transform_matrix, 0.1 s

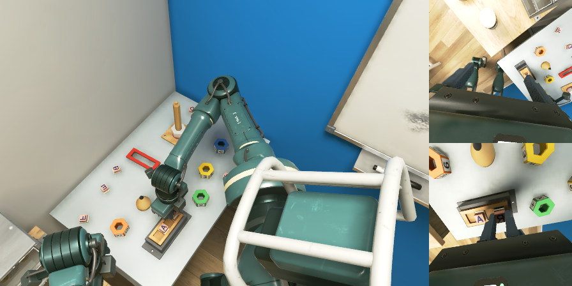R 273 -296 83, -1 1 -100, -64 -77 0, 20. L 411 -66 304, 0 0 -100, 0 -100 0, 110. Base. Camera 221 101 1018, -9 -56 -82, -99 11 4
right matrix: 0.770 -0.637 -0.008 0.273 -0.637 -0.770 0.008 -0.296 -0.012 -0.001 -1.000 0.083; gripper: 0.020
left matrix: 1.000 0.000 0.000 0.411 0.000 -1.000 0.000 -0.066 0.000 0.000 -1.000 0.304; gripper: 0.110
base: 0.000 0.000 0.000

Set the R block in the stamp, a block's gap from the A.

right matrix: 0.771 -0.637 -0.008 0.273 -0.637 -0.771 0.009 -0.295 -0.012 -0.002 -1.000 0.074; gripper: 0.015
